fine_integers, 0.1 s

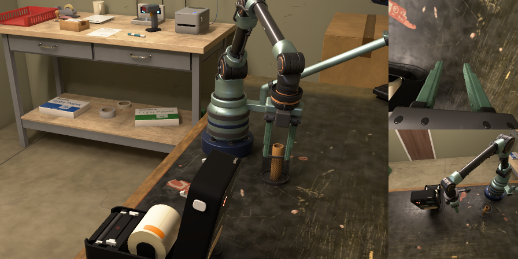R 381 232 208, -13 -8 -99, -16 98 -6, 39. Camera 1380 395 725, -85 -32 -42, -35 94 0
38050,23177,20784,2418,-29918,1047,3868

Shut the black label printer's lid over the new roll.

44749,24146,21398,-75,-31442,-28,3868
